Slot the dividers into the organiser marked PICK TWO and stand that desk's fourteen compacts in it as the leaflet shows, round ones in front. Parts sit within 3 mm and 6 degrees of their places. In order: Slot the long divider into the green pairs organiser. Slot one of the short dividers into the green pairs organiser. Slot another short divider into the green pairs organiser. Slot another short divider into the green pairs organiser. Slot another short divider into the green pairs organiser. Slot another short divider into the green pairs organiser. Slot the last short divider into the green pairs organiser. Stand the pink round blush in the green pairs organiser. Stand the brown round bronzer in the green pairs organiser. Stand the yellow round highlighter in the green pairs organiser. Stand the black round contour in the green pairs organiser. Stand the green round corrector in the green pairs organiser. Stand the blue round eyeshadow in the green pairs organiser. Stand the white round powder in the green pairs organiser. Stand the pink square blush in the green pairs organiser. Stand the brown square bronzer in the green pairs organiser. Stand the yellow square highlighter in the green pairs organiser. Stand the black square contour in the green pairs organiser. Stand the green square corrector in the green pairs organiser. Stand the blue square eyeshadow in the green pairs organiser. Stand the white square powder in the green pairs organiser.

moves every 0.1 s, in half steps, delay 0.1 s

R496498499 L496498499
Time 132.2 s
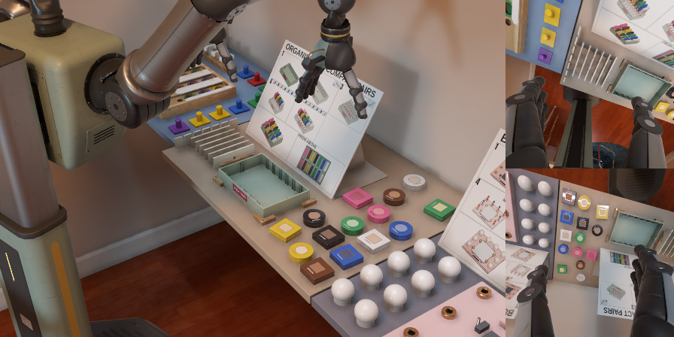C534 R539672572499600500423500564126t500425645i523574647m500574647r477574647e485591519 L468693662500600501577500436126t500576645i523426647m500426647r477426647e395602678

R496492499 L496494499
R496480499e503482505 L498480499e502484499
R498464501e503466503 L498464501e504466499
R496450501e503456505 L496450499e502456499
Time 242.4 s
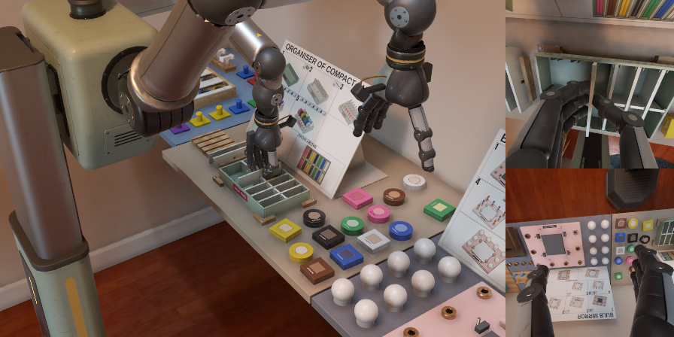C534 R558651494499600500447499585126t500425645i523574647m500574647r477574647e490570460 L501743616494599511554512417000t500511644i523494646m500494646r477494646e464633656

L497510501
L497508501
L497508501
L497508501
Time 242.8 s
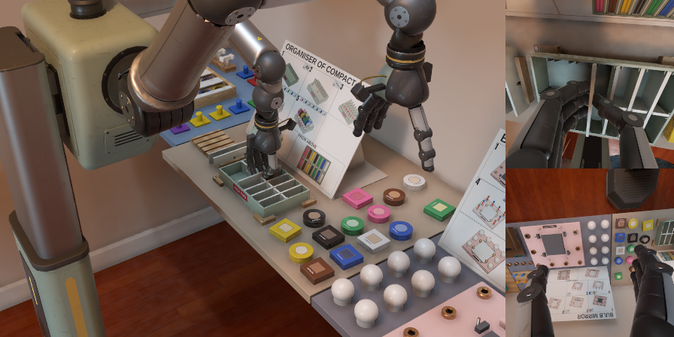C534 R558651494499600500447499585126t500425645i523574647m500574647r477574647e490570460 L501745616494599511554512417000t500511644i523494646m500494646r477494646e464634655

L497508501
L497506501
L497504501
hold
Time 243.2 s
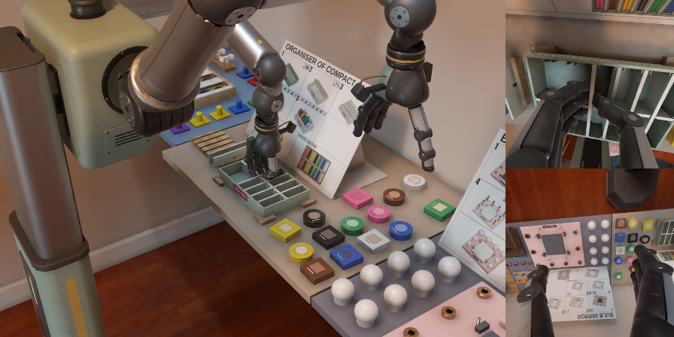C534 R558651494499600500447499585126t500425645i523574647m500574647r477574647e490570460 L501747616494599511554512417000t500511644i523494646m500494646r477494646e464636655

hold
Lt500480490i500513493m500512495r500512495
Lt500491496i500506497m500505498r500506498
Lt500501500i500500501m500499500r500499500
Li500499500
hold
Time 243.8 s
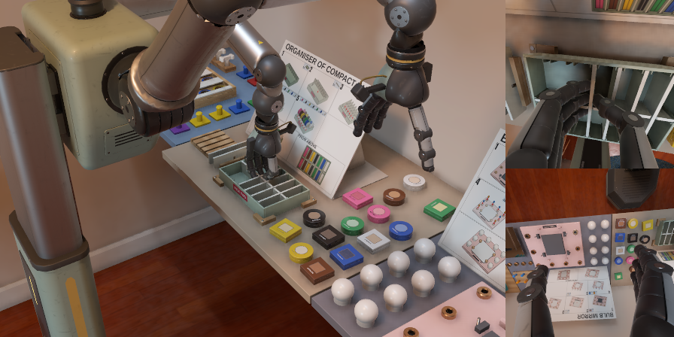C534 R558651494499600500447499585126t500425645i523574647m500574647r477574647e490570460 L501748616494599511554512417002t500512644i523493646m500493646r477493647e464636655

Lt500500499i500499499m500499499r500499499
Lt500501500i500498500m500498500r500498500
Lt500502500i500498500m500498500
Li500499500m500499500r500499500
Lt500502500
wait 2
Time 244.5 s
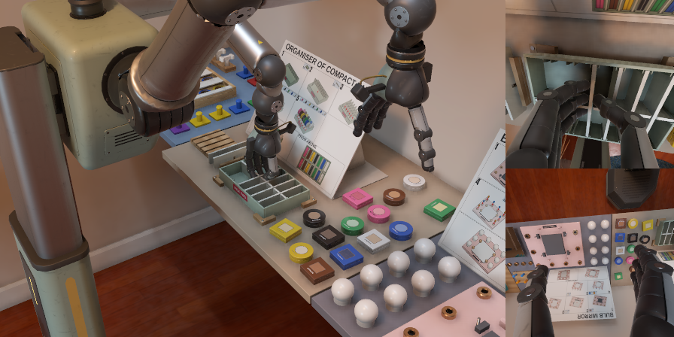C534 R558651494499600500447499585126t500425645i523574647m500574647r477574647e490570460 L501748616494599511554512417006t500514644i523491646m500491646r477491646e464636655

L498482499
L497466501
L497462505i500498500m500497500r500498500
L493470507t500500501i500497501r500497501
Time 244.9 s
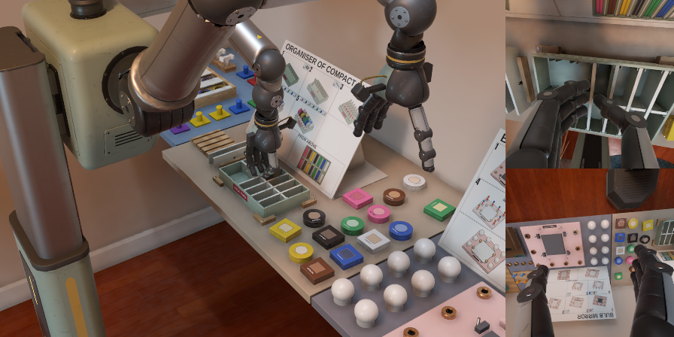C534 R558651494499600500447499585126t500425645i523574647m500574647r477574647e490570460 L501743616494599511554512417007t500515644i523491646m500491646r477491646e464633656

L492478514498500499500m500497501
L488488523497500498500i500498501
L477494549495500497500r500499500
L462498576493500496500i500499500
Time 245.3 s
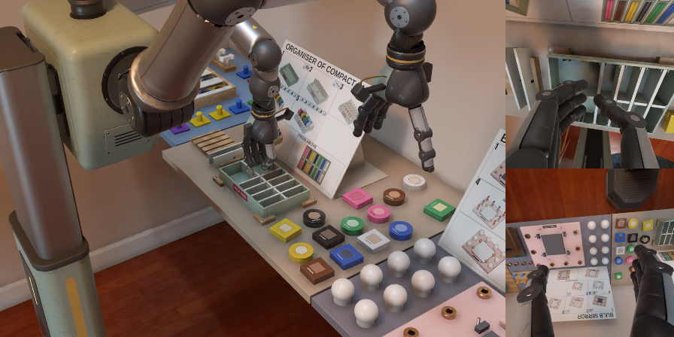C534 R558651494499600500447499585126t500425645i523574647m500574647r477574647e490570460 L499739620495599509554510416010t500515645i523488647m500487647r477488647e461630660

L456500590492500495500i500499500
L455500595492500495500r500499500
L453500594492500495500
L456500590490500494500e408490561
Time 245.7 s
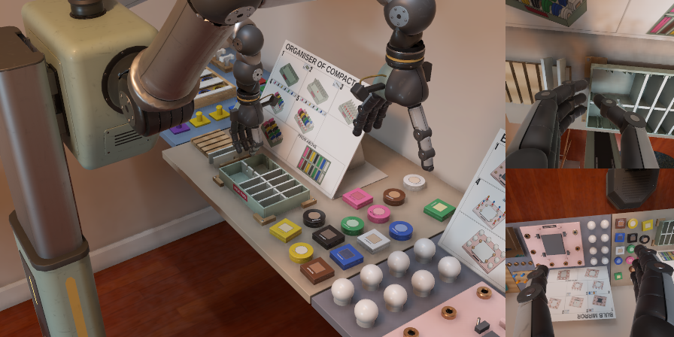C534 R558651494499600500447499584126t500425645i523574647m500574647r477574647e490570460 L490739639499600503554503416010t500515645i523487647m500487647r477487647e445629676

L463500574492500495500
L473498554495500497500
L482500533
L490500520498500499500
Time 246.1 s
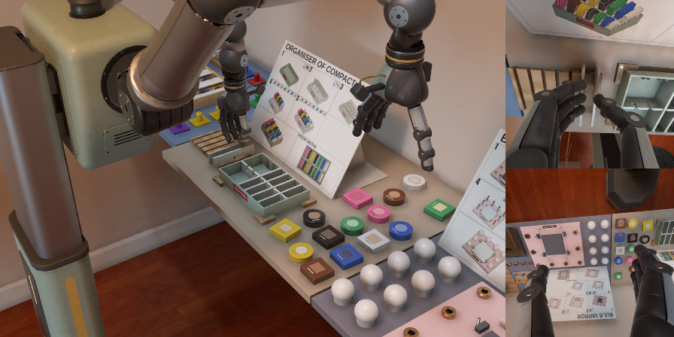C534 R558651494499600500447499585126t500425645i523574647m500574647r477574647e490570460 L483740654502600498554498416010t500515645i523487647m500487647r477487647e428627686

L494500510
L496498507
hold
hold
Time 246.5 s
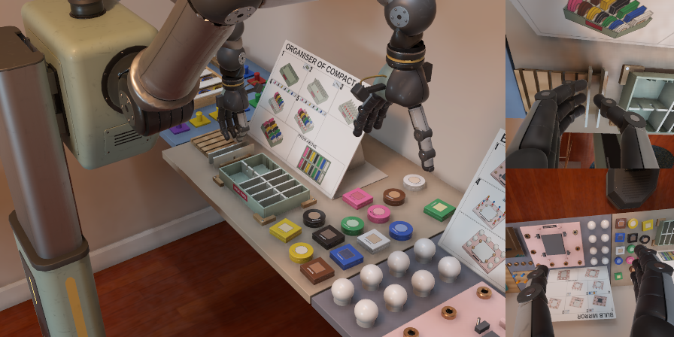C534 R558651494499600500447499585126t500425645i523574647m500574647r477574647e490570460 L482740656502600497554497416010t500515645i523487647m500487647r477487647e425628687

hold
L484510495
L473520490
L476524492
L489522498
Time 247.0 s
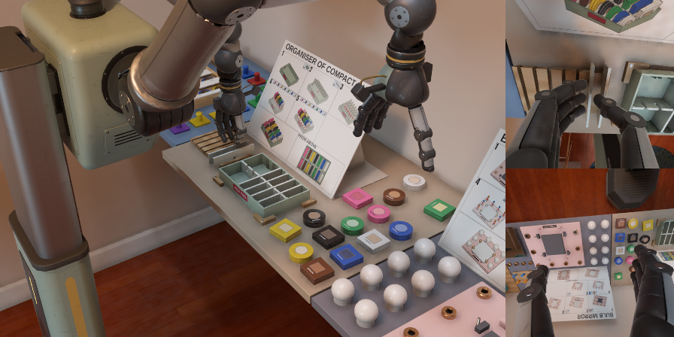C534 R558651494499600500447499585126t500425645i523574647m500574647r477574647e490570460 L480742655502600498554497416010t500515645i523487647m500487647r477487647e424629688

L496520502
L498516503
L496510502
L496504502
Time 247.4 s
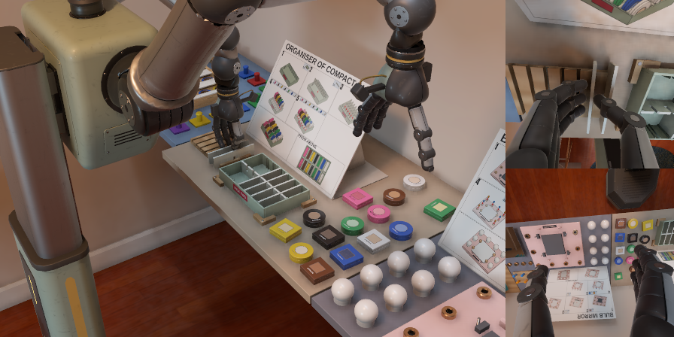C534 R558651494499600500447499585126t500425645i523574647m500574647r477574647e490570460 L478746655502600498554497416010t500515645i523487647m500487647r477487647e424632688

hold
hold
hold
Li500502500m500502500r500502500
Li500505500m500505500r500506500
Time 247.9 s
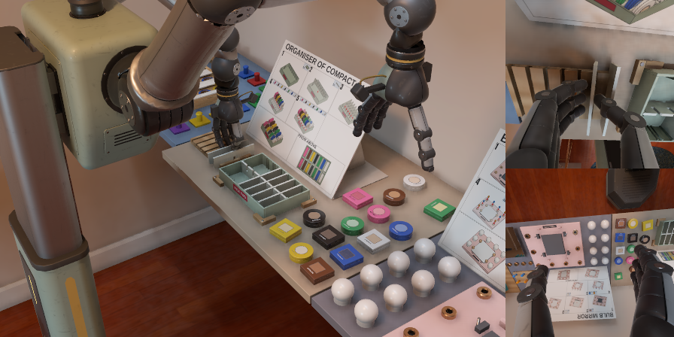C534 R558651494499600500447499585126t500425645i523574647m500574647r477574647e490570460 L478747655502600498554497416010t500515645i523487647m500487647r477487647e424632688

Li500505500m500505500
Li500506500m500506500r500506500
Li500501500m500501500r500501500
Lt500493497i500503498m500503498r500503498
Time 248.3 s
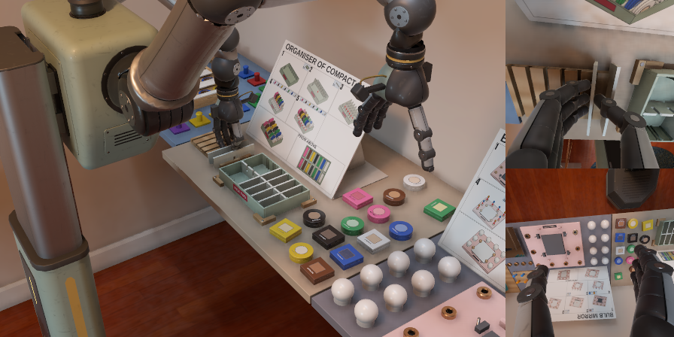C534 R558651494499600500447499585126t500425645i523574647m500574647r477574647e490570460 L478747655502600498554497416005t500515645i523493647m500493647r477493647e424632688

L498500499t500484493i500507496m500507496r500507496
L499500497t500476487i500511494m500511494r500512494
Lt500476487i500511494m500512494r500512494
L499498497i500512495r500513494
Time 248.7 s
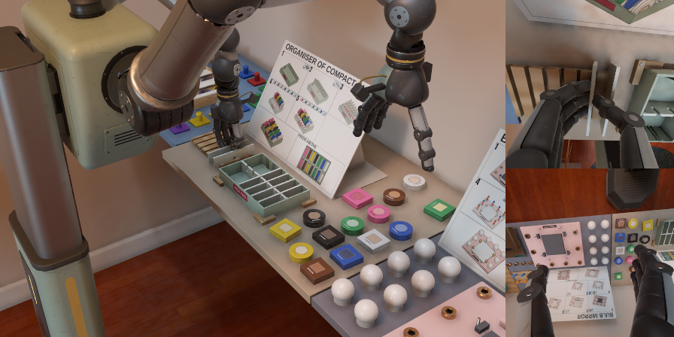C534 R558651494499600500447499585126t500425645i523574647m500574647r477574647e490570460 L478747655502600498554497416000t500511643i523494645m500494645r477494646e424632688

L499500497
hold
Lt500478488i500512494
L498500499
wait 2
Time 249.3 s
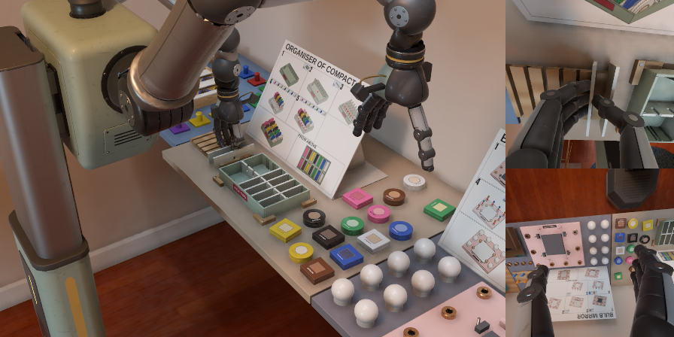C534 R558651494499600500447500585126t500425645i523574647m500574647r477574647e490570460 L479747655502600498554497416000t500511643i523494646m500494645r477494646e425632688

L498484499
L498464499
L499442497
L499434497
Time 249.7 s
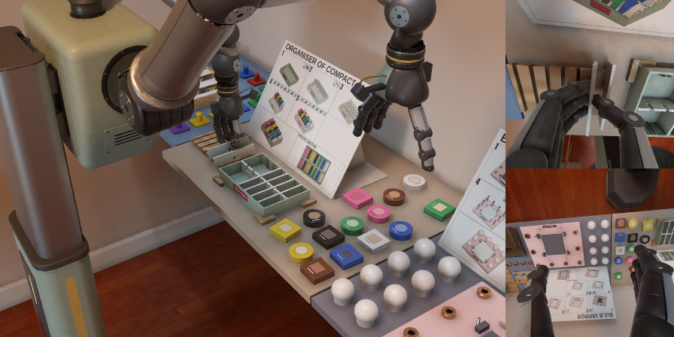C534 R558651494499600500447500585126t500425645i523574647m500574647r477574647e490570460 L479743655502600498554497416000t500511643i523494646m500494645r477494646e424630688

L501450494
L506470487501500503500
L514486471501500506500
L525492457503500507500e560490472
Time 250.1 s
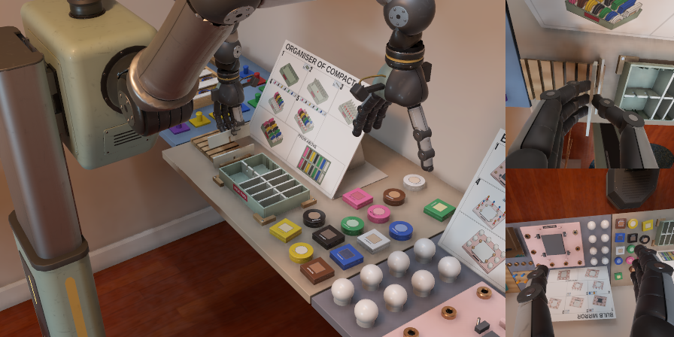C534 R558651494499600500447500585126t500425645i523574647m500574647r477574647e490570460 L480733652501600498554498416000t500511643i523494646m500494645r477494646e423625688

L537498433504500509500e588494453
L545498417504500512500
L546500411504500512500
L546502415504500512500
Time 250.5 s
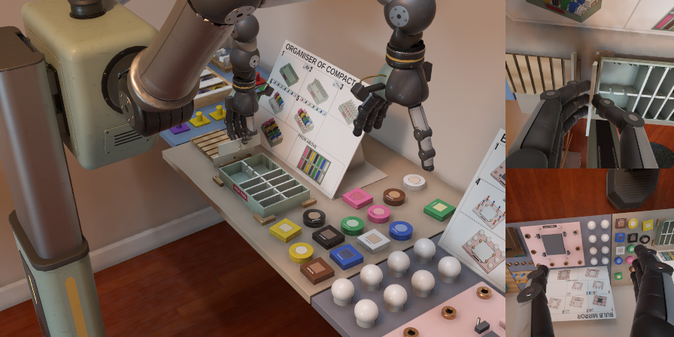C534 R558651494499600500447500585126t500425645i523574647m500574647r477574647e490570460 L489733638493600500554504416000t500511643i523494646m500494645r477494646e440624679

L538502427504502509500
L527502446503500507500
L514504471501500503500
L505506489
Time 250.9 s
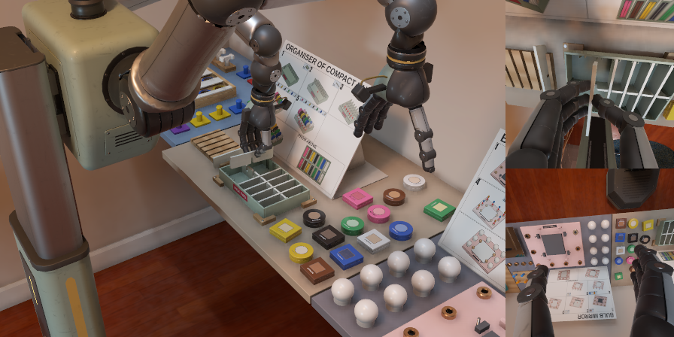C534 R558651494499600500447499584126t500425645i523574647m500574647r477574647e490570460 L497734623487599503554510416000t500511643i523494646m500494645r477494646e457626665

L499506497
L498506499
hold
hold
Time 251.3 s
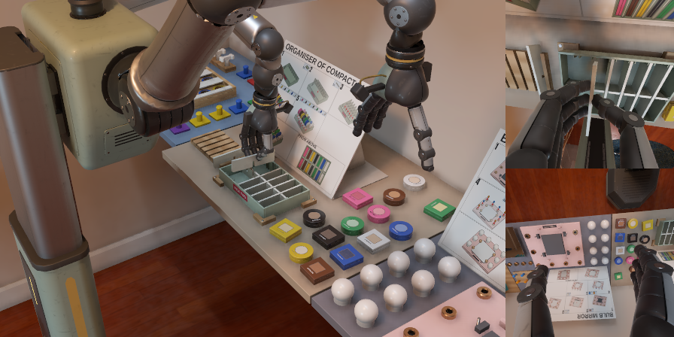C534 R558651494499600500447500584126t500425645i523574647m500574647r477574647e490570460 L497735622487599503553510416000t500511643i523494646m500494645r477494646e458627663

L497500501500500500500
hold
hold
hold
hold
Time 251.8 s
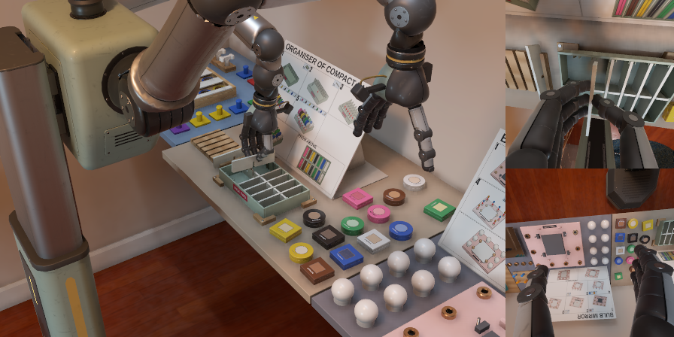C534 R558651494499600500447499585126t500425645i523574647m500574647r477574647e490570460 L497736622487599503553510416000t500511643i523494646m500494645r477494646e458628663

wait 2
L499500502502500501500
L498504503504500500500
L498508503506500501500
L496510502
L497510501
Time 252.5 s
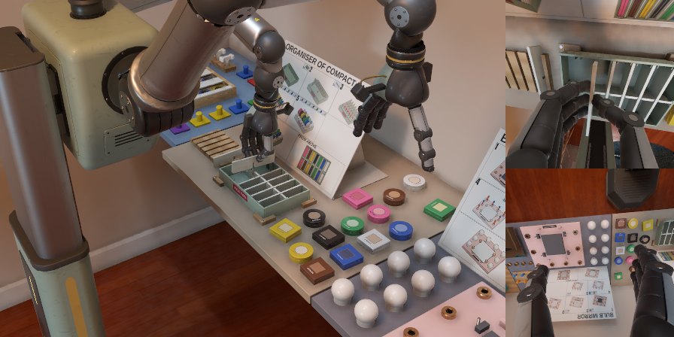C534 R558651494499600500447499585126t500425645i523574647m500574647r477574647e490570460 L497737623486599506553512416000t500511643i523494646m500494645r477494646e460628661

L497510501
L497506501
L499504502
L499502502
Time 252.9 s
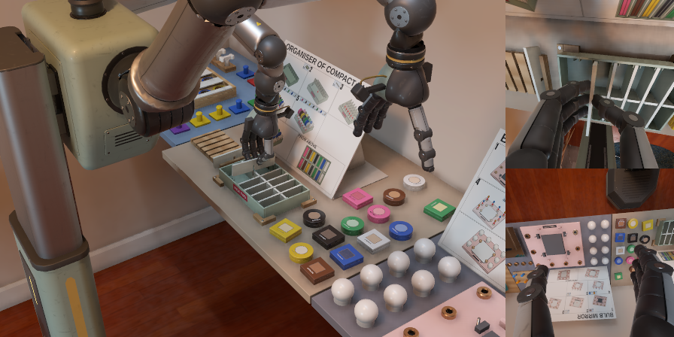C534 R558651494499600500447499585126t500425645i523574647m500574647r477574647e490570460 L497739623485599506553513416000t500511643i523494646m500494645r477494646e460629661

L499500502
L501500503
L502498504
hold
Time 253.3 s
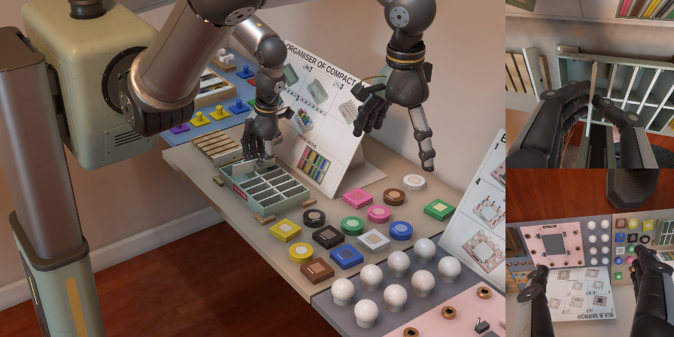C534 R558651494499600500447499585126t500425645i523574647m500574647r477574647e490570460 L497739623485599506553513416000t500511643i523494646m500494645r477494646e460630660

L497500501
L497500501
hold
hold
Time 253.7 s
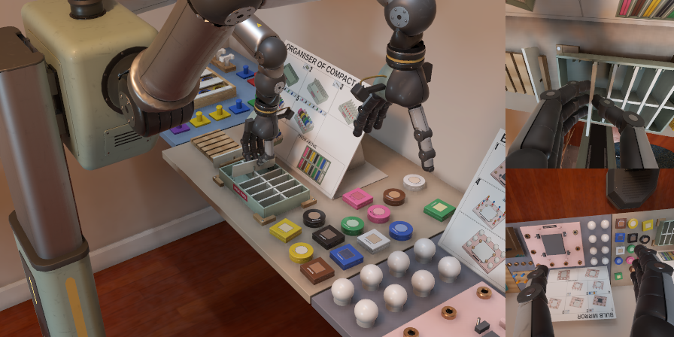C534 R558651494499600500447499585126t500425645i523574647m500574647r477574647e490570460 L497740623485599506553513416000t500511643i523494646m500494645r477494646e460630660

hold
hold
hold
L498498503500500496500
L496500502501500494500
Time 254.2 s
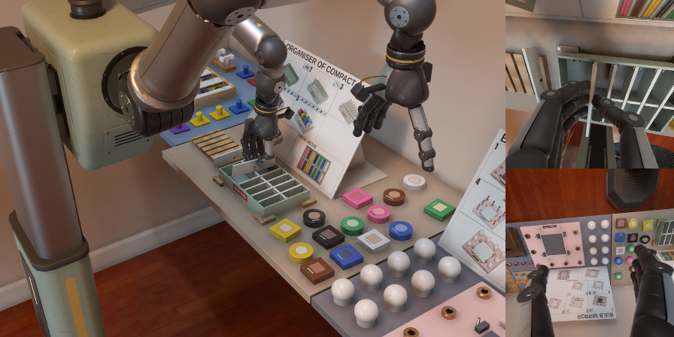C534 R558651494499600500447499585126t500425645i523574647m500574647r477574647e490570460 L497740623486599506553513416000t500511643i523494646m500494645r477494646e460630661

L496500502503500492500
L497502501504500493500
L497504501504500493500
L497504501504500493500
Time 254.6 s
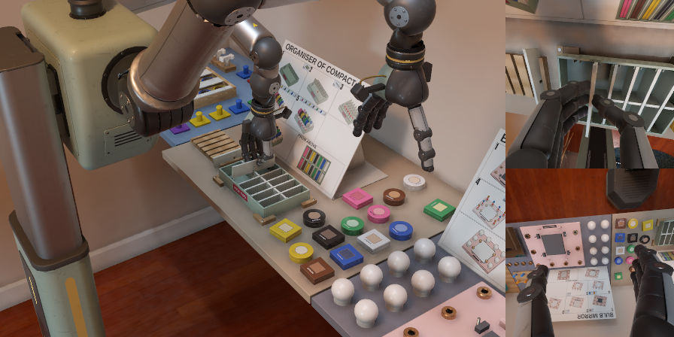C534 R558651494499600500447499585126t500425645i523574647m500574647r477574647e490570460 L497740623490599508554512416000t500511643i523494646m500494645r477494646e459630662

L497506501504500493500t500479489i500513494
L497508501503500495500
L497510501502500497500
L497510501
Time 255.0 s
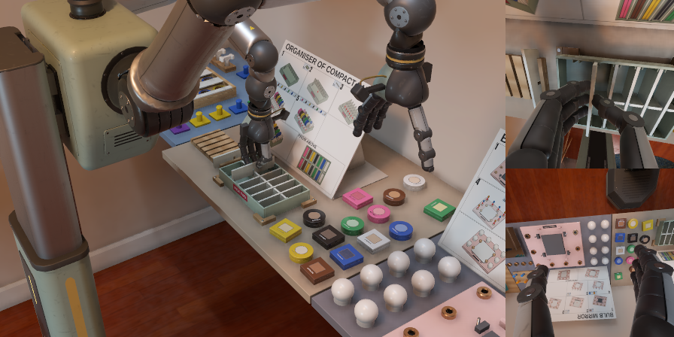C534 R558651494499600500447499585126t500425645i523574647m500574647r477574647e490570460 L497742623494599510554512417000t500511643i523494646m500494645r477494646e459630662

L497510501
L497510501
L497510501
L497510501
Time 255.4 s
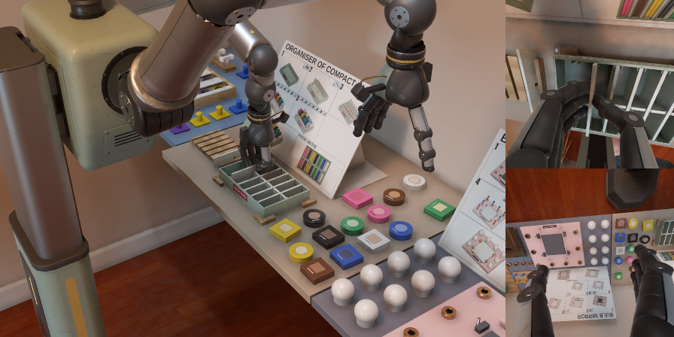C534 R558651494499600500447499585126t500425645i523574647m500574647r477574647e490570460 L497744623494599511554512417000t500511643i523494646m500494645r477494646e460632662

L497510501
L497510501
L499508502
L499506502
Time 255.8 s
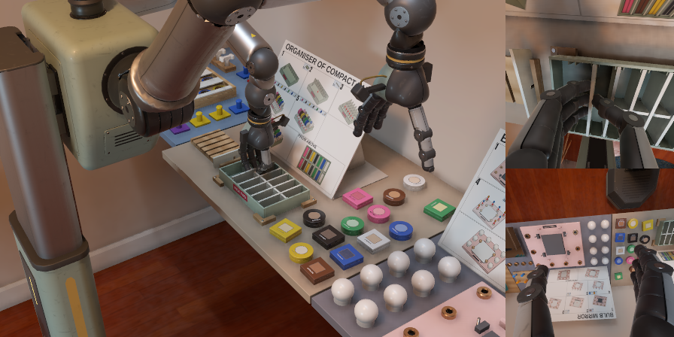C534 R558651494499600500447499585126t500425645i523574647m500574647r477574647e490570460 L497746623494599511554512417000t500511643i523494646m500494645r477494646e460633661

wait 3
L497500501t500488495i500508497m500507497r500508497
Lt500499500i500501500m500501500r500501500
Lt500501500i500499500m500499500r500499500
hold
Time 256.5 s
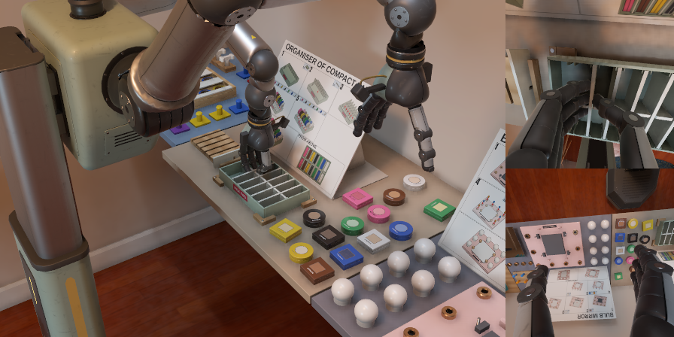C534 R558651494499600500447499585126t500425645i523574647m500574647r477574647e490570460 L497747623494599511554512417000t500512644i523494646m500494646r477494646e460634661

Lt500500499i500499499m500499499r500499499
Lt500500499
Li500499500m500499500r500499500
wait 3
L497482501
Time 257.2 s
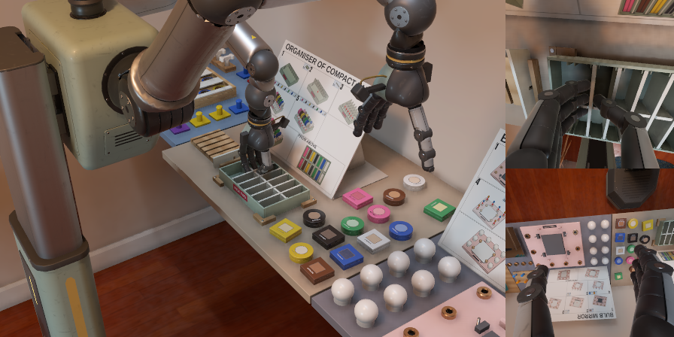C534 R558651494499600500447499585126t500425645i523574647m500574647r477574647e490570460 L497747623494599511554512417005t500514644i523492646m500492646r477492646e460634661

L497466501
L498462503
L496470507498500499500t500501500i500496500m500497500r500496500
L493480512t500501501m500496500
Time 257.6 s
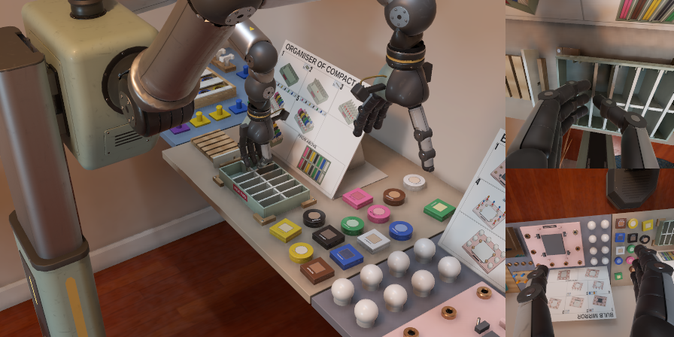C534 R558651494499600500447499585126t500425645i523574647m500574647r477574647e490570460 L497741623494599511554512417005t500514643i523492646m500492646r477492646e459631662

L490486520497500498500i500496501m500496501
L481492542493500496500
L472498567492500495500t500500501
L465502582490500494500
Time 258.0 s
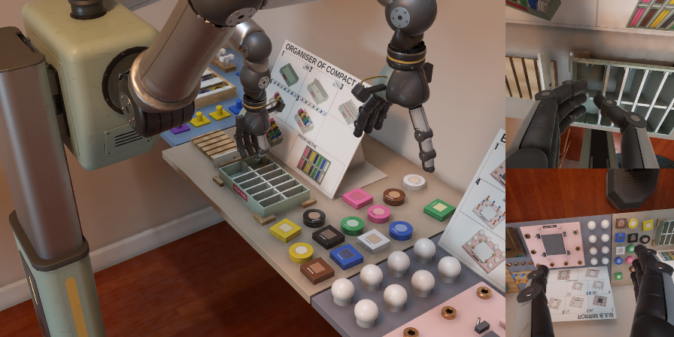C534 R558651494499600500447499585126t500425645i523574647m500574647r477574647e490570460 L494739630497600507554508416010t500515644i523488647m500488646r477488646e454628668

L463502585488500493500
L469500573490500494500r500499501
L476500553492502495500e444494533
L485500531
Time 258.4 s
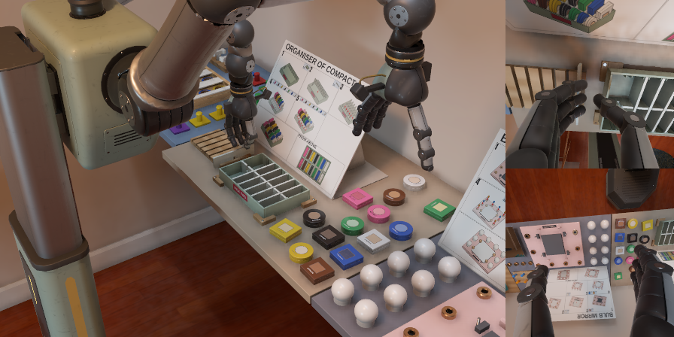C534 R558651495499600500447500585126t500425645i523574647m500574647r477574647e490570460 L487739647501600500554499416010t500515645i523487647m500488647r477487647e436628682

L491500518497500498500
L496498510
L496498507
hold
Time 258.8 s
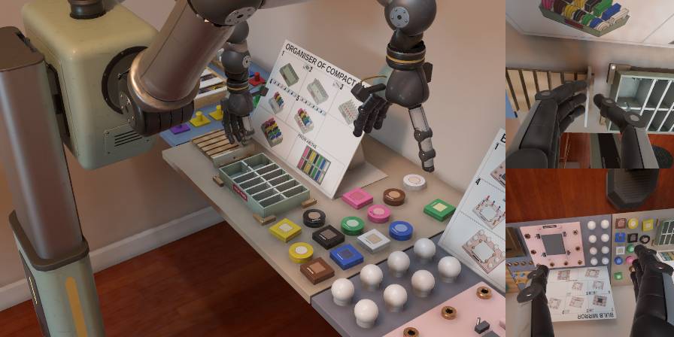C534 R558651494499600500447499585126t500425645i523574647m500574647r477574647e490570460 L486739650503600497554496416010t500515645i523487647m500488647r477487647e430627685

hold
hold
L484510495
L473522490
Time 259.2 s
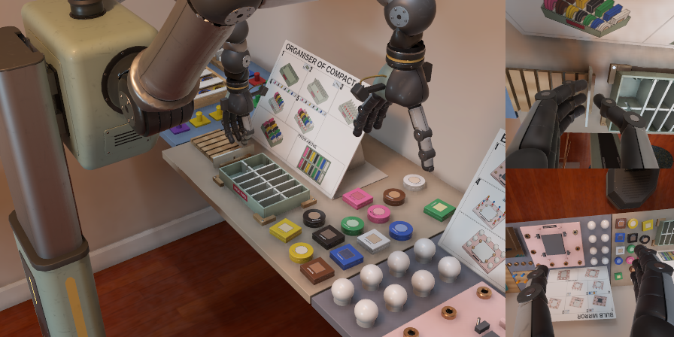C534 R558651494499600500447499585126t500425645i523574647m500574647r477574647e490570460 L486739650503600497554496416010t500515645i523487647m500488647r477487647e430627685

L478526493
L491524499
L496520502
L495516504
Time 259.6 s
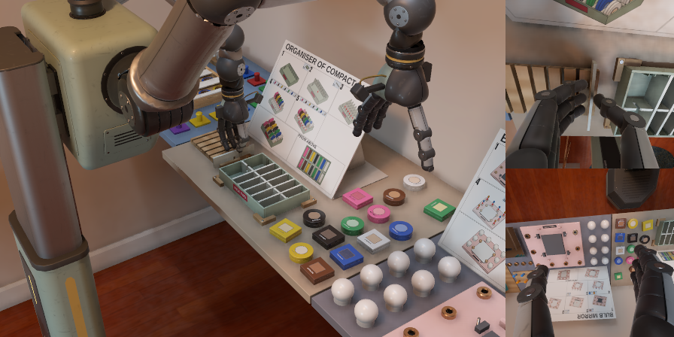C534 R558651494499600500447499585126t500425645i523574647m500574647r477574647e490570460 L482745649503600497554496416010t500515645i523487647m500488647r477487647e429630686

L496508502
L496504502500500500500
hold
hold
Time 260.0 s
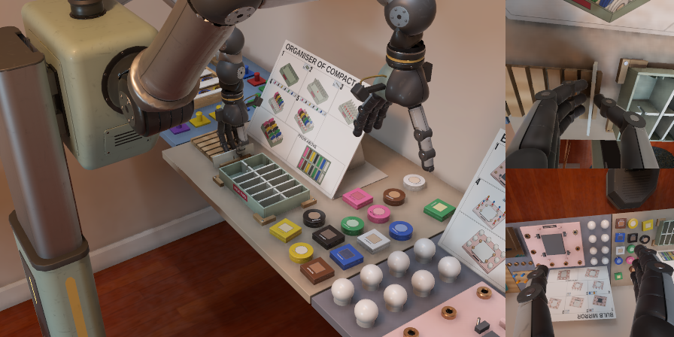C534 R558651494499600500447499585126t500425645i523574647m500574647r477574647e490570460 L482747650502600497554497416010t500515645i523487647m500488647r477487647e429632686

hold
Li500504500m500503500r500504500
L498498499i500505500m500505500r500506500
Li500506500m500505500r500506500
Li500506500m500505500r500506500
Lt500499500i500501500m500501500r500502500
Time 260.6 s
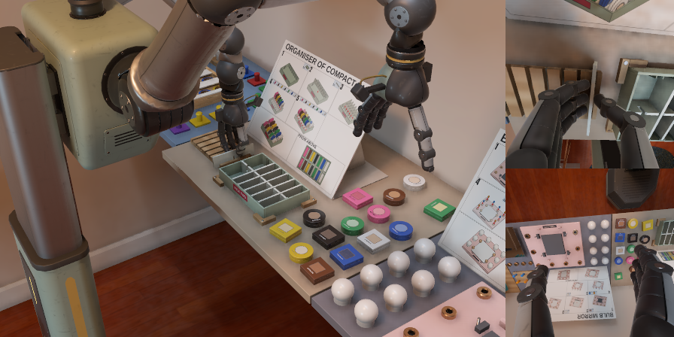C534 R558651494499600500447499585126t500425645i523574647m500574647r477574647e490570460 L482747650502600497554497416006t500515645i523492647m500491647r477491647e429632686

Lt500491497i500504498m500504498r500505498
Lt500481491i500508495m500508496r500509495
Lt500473486i500514493m500513494r500514493
Lt500475486
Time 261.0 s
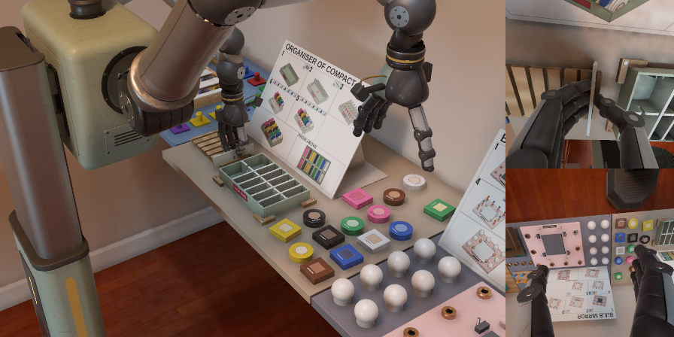C534 R558651494499600500447499585126t500425645i523574647m500574647r477574647e490570460 L482747650502600497554497416001t500512644i523494646m500494646r477494647e429632686

L499500497m500513494r500514493
hold
L501500498
hold
